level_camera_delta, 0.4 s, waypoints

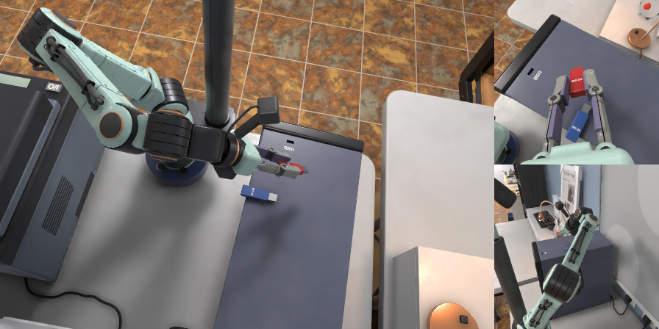R 94 505 234, 76 63 14, 41 -30 -86, 17. Camera 979, 7 91 42, 100 -8 0

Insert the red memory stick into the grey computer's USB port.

R516491549473467539483
